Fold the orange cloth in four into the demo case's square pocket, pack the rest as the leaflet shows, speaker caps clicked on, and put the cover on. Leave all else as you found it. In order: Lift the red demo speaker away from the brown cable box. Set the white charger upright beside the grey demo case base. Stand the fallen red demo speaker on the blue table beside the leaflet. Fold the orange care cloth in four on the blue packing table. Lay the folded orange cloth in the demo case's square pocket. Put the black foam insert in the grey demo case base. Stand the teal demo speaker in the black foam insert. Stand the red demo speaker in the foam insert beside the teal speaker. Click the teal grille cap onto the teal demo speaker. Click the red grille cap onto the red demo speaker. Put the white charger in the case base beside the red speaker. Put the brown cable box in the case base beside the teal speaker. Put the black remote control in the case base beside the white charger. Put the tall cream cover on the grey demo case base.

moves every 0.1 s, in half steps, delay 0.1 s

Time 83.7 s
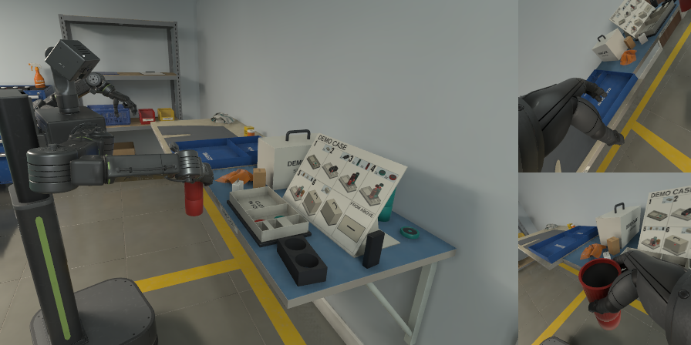C521 R448597488451564559577500564052t511505605i517569605m503570605r489568602l477565592e387563413 L340577635518598500402518501071t513503604i520419606m505419606r491466556l482467550e247573619

R500482500e500482500 L500484500e500484500
Rt504548485
L498496500
R498496498
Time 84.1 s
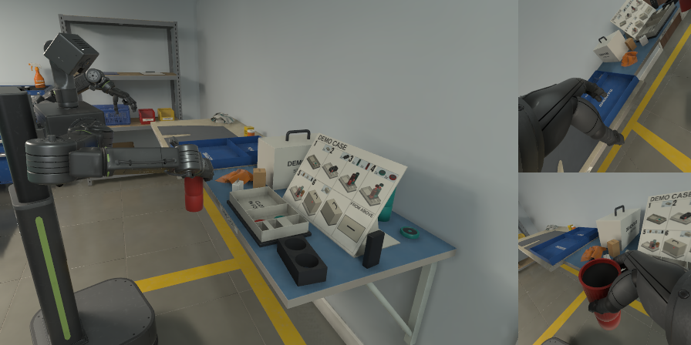C521 R449595488451564559577500564052t511505605i517569605m503570605r489568602l477565592e387561413 L340574635518598500402518501071t513503604i520419606m505419606r491466556l482467550e247571619

hold
hold
hold
R504468497500508500500e491508497
R511440494500516500500e485506496
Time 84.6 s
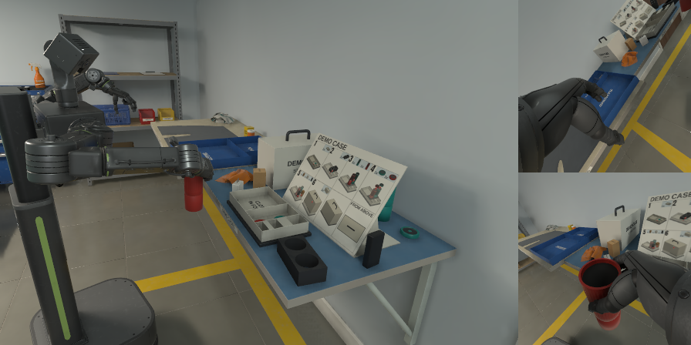C521 R449594488451564559577500563052t511505605i517569605m503570605r489568602l477565592e387561413 L340574635518598500402518501071t513503604i520419606m505419606r491466556l482467550e247571619

R532424486500528498500
R551428479498536498500
R573438474498544498500
R584448470498546498500
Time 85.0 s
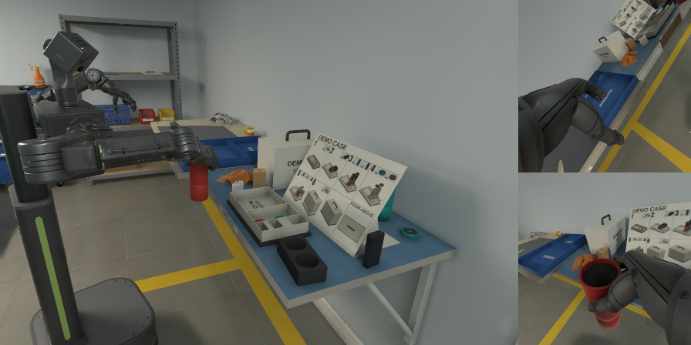C521 R455583485462565566586500550052t511505605i517569605m503570605r489568602l477565592e385560413 L340574635518598500402518501071t513503604i520419606m505419606r491466556l482467550e247570619

R592458470498546498500
R596466470498546498500
R601474471496546499500
R603478470496548499500
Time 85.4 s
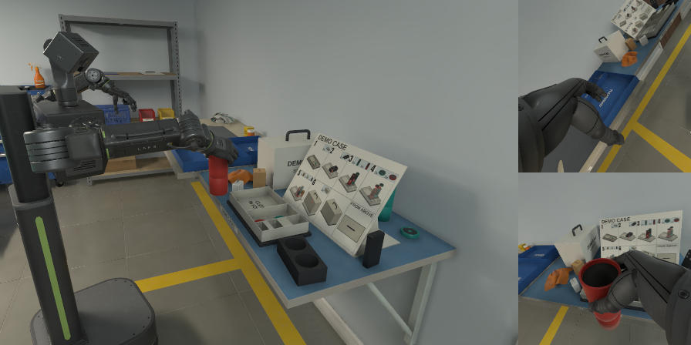C521 R474576480484567573598500522052t511505605i517569605m503570605r489568602l477565592e390553415 L340574635518598500402518501071t513503604i520419606m505419606r491466556l482467550e247570619

R606484470496548499500
R608488469497548496500
R613494471498546498500
R615498470498546498500e561460536
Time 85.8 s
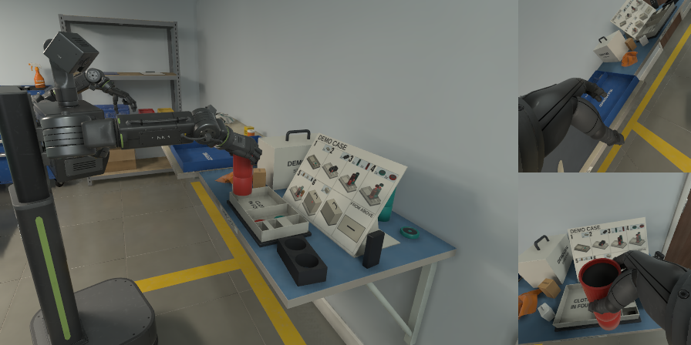C521 R494574475504568573600500494052t511505605i517569605m503570605r489568602l477565592e398547419 L340574635518598500402518501071t513503604i520419606m505419606r491466556l482467550e247570619

R619506470498548498500t505548485
R620512467498548498500
R620518466498548498500
R620526466500548500500
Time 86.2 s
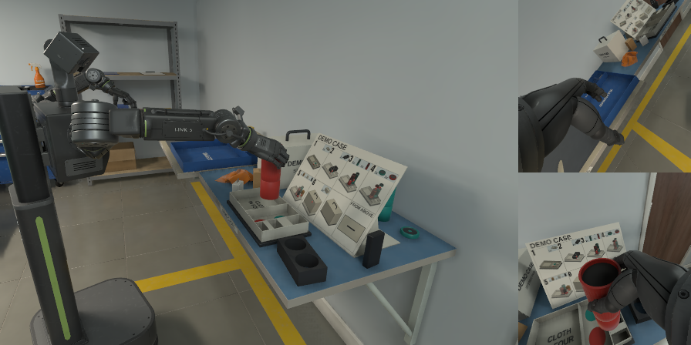C521 R516575470524569568595500467052t513505605i517569605m503570605r489568602l477565592e411542427 L340574635518598500402518501071t513503604i520419606m505419606r491466556l482467550e247571619

R618536464500546500500e589490568
R615546462500546500500e590498576
R609558459500546498500
R601570461500546498500
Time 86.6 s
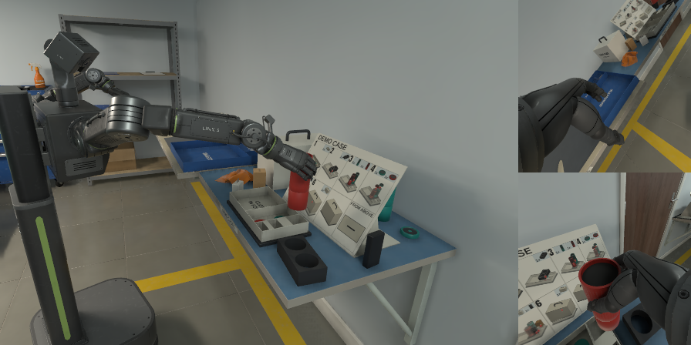C521 R534581465538569561584501446052t513505605i517569605m503570605r489568602l477565592e422542436 L340574635518598500402518501071t513503604i520419606m505419606r491466556l482467550e247570619

R585588463500544498500
R566600471500542498500
R539598481500532498500
R519582491498520498500t502548485m500483496
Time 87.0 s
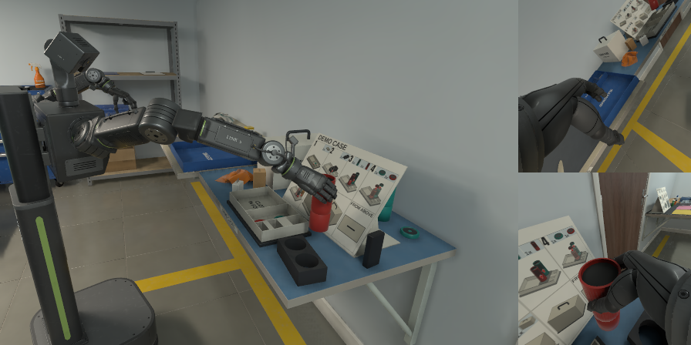C521 R549597459553569550568501427052t513505605i517569605m503570605r489568602l477565592e436546451 L340574635518598500402518501071t513503604i520419606m505419606r491466556l482467550e247570619

R504552497
R498524498498504500500
R496504499500502500500
hold
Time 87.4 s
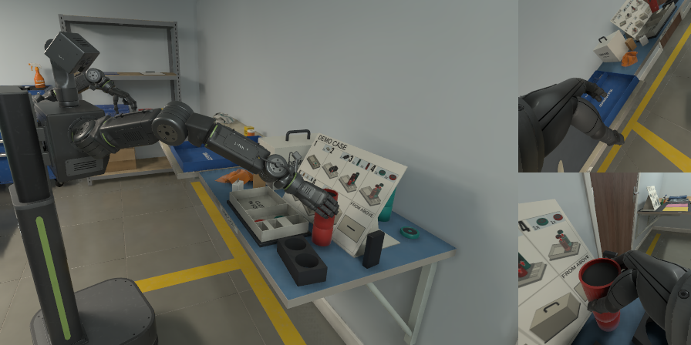C521 R551606458556569546563500423052t513505605i516569605m502570605r489568602l477565592e442549460 L340574635518598500402518501071t513503604i520419606m505419606r491466556l482467550e247571619

hold
hold
R496502503498500498500
R494506503t501548485
R493508505495500497500
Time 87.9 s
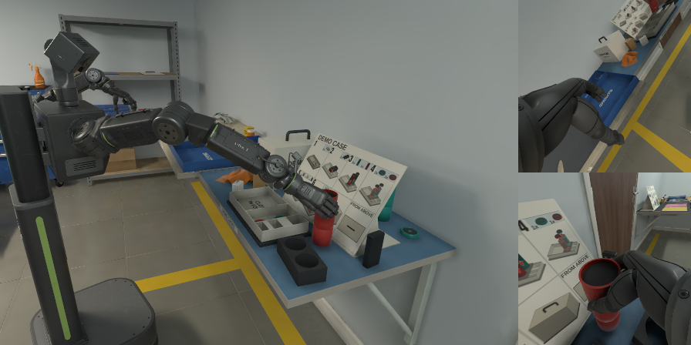C521 R551607458556569545563500422052t513505605i516569605m502570605r489568602l477565592e442549461 L340574635518598500402518501071t513503604i520419606m505419606r491466556l482467550e247571619

R494508503
R496506501
R496508499
R496506499
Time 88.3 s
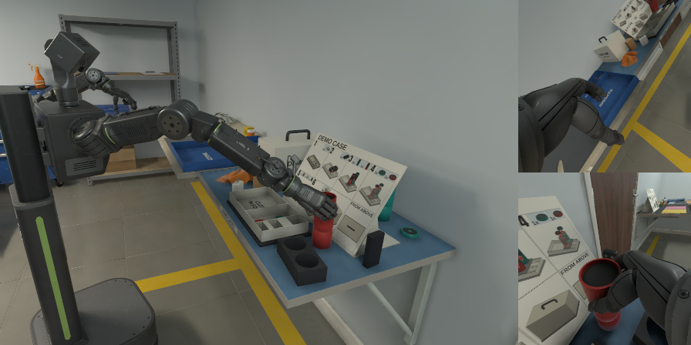C521 R551609459557569544563498423052t512505605i516569605m502570605r489568602l477565592e444548467 L340574636518598500402518501071t513503604i520419606m505419606r491466556l482467550e247571619

R496506499
R496508501
R498496500
hold
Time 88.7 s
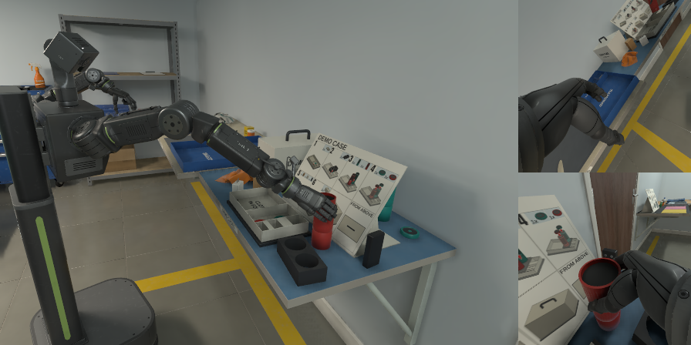C521 R550609459557569544563497423052t512505605i517569605m502570605r489568602l477565592e444548468 L340574636518598500402518501071t513503604i520419606m505419606r491466556l482467550e247570619

hold
hold
hold
hold
R498498500t499531495i501483498m501489498r501496500
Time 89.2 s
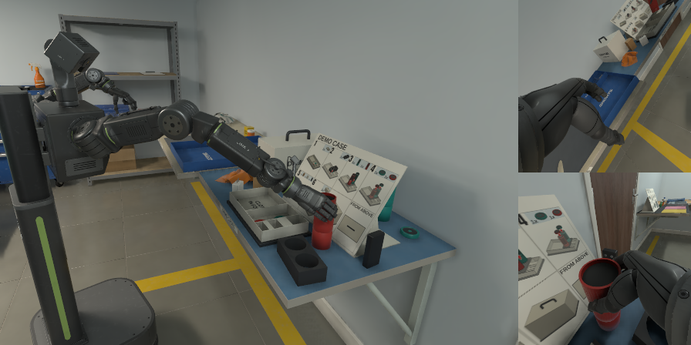C521 R551609459557569544563498422052t512505605i516569605m502570605r489568602l477565592e444548467 L340574635518598500402518501071t513503604i520419606m505419606r491466556l482467550e247571619

Rt500505500i500497500m500498500r500499500
Rt500499500i500501500m500501500r500501500l500501500
Rt500499500i499502500m500501500r500502500l500502500
Rt500499500i500502500m500502500r500502500l500503500
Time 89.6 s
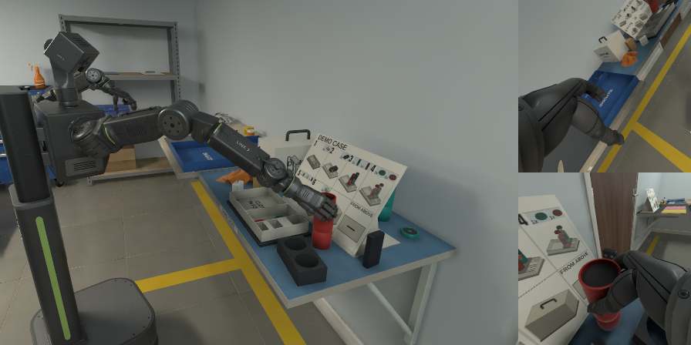C521 R551609459557569544563498422057t512502604i517570605m502572606r489569602l477565592e444548467 L340574635518598500402518501071t513503604i520419606m505419606r491466556l482467550e247570619

Rt500499500i500502500m500502500r500503500l500503500
Rt501494499i500507500m500507500r500507500l500510499
Rt501492499i500511500m501512500r500512500l500514497
Rt501491499i501510500m501513499r501512500l500514496
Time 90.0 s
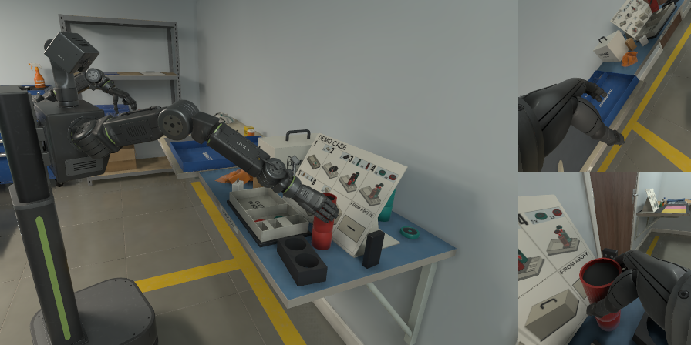C521 R551609459557569544563498422066t512498604i517576605m502577606r489575602l476574591e444548467 L340574636518598500402518501071t513503604i520419606m505419606r491466556l482467550e247570619

Rt500495500i501507499m501507499r501509500
Ri501503500m501502500l500504498
Rt500501501
hold
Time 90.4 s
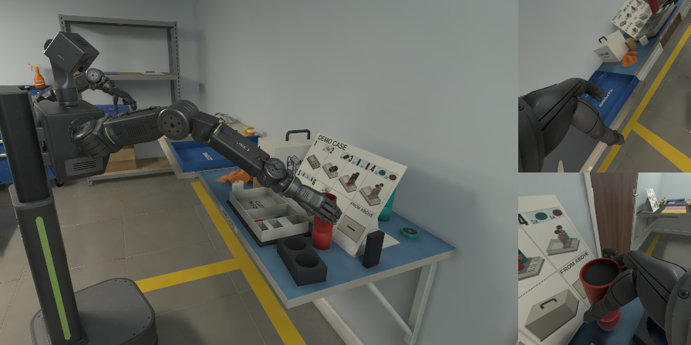C521 R551609459557569544563498422081t512492604i518586605m504586605r490586602l477584588e444548467 L340574636518598500402518501071t513503604i520419606m505419606r491466556l482467550e247570619

hold
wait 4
R498490498
R498472498
R496454499
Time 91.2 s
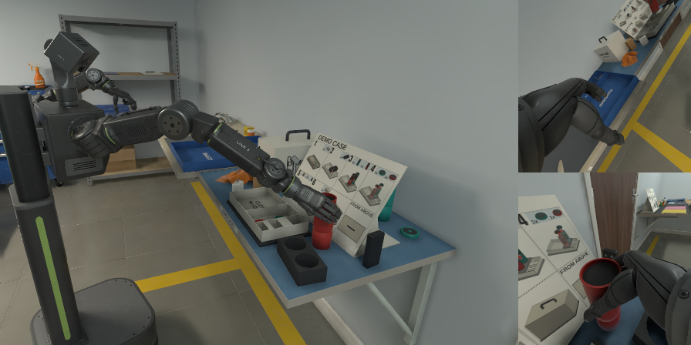C521 R551608459557569544563498422081t512493604i518586605m504586605r490586602l477583588e444547466 L340574636518598500402518501071t513503604i520419606m505419606r491466556l482467550e247571619

R496440501
R496440501
R498444500
R498454500
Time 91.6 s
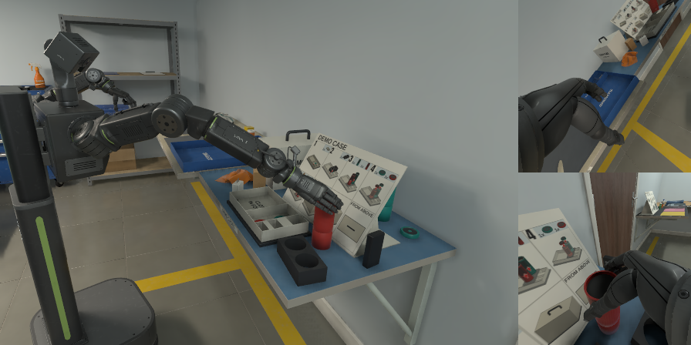C521 R550599459557569544563497422081t512493604i518586605m504586606r490586602l477583588e440543461 L340574635518598500402518501071t513503604i520419606m505419606r491466556l482467550e247570619

hold
R498486500
hold
hold
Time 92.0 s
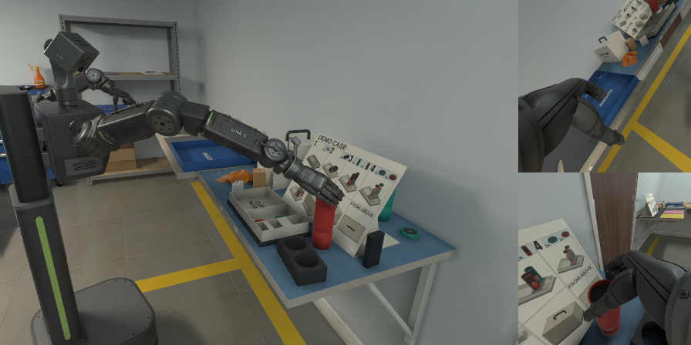C521 R550595459557569544563498422081t512493604i518586605m504586606r490586602l477583588e439542460 L340574635518598500402518501071t513503604i520419606m505419606r491466556l482467550e247570619

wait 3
R496498499
hold
R496496499
hold
hold
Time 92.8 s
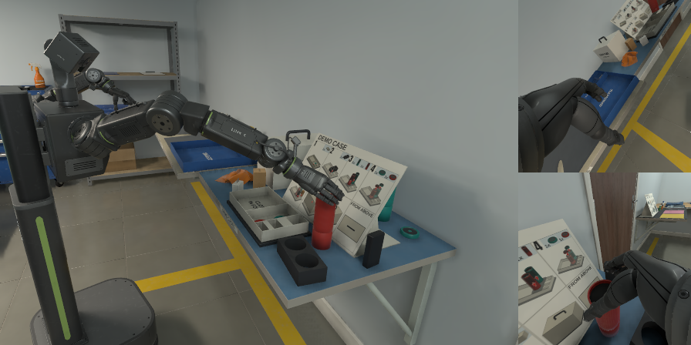C521 R550595459557569544563498422081t512493604i518586605m504586606r490586602l477583588e439542460 L340574636518598500402518501071t513503604i520419606m505419606r491466556l482467550e247570619

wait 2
Lt500501500i499499500m500499500
Lt500503500i499497500m500497500r500501508l501501502
Lt500505500i498494499m499495500r499494530l501501518
Lt500506499i498494499m498493500r498472544l498485536
Lt500505499m498494500r498450536l493456535
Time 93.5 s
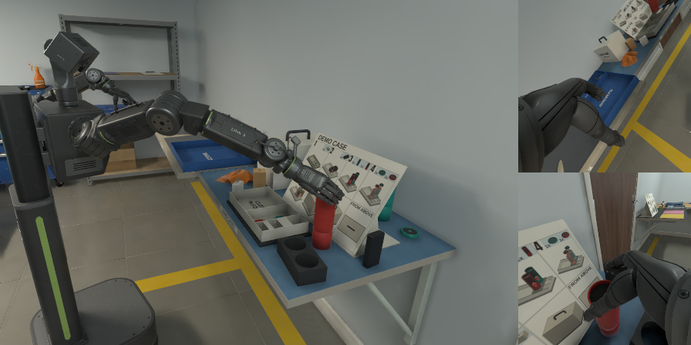C521 R550594459557569544563498422081t512493604i518586605m504586606r490586602l477583588e439542460 L340574636518598500402518501078t512506604i519415606m505416606r492468568l483469556e247570619

Li499498499r498454516l492448517
Lr500471502l496465501
Lr500487498l500484495
Rt500502500i500499500m500499500r500499500l500498501 L500500498t500499500i500501500m500501499r501499499l501503501
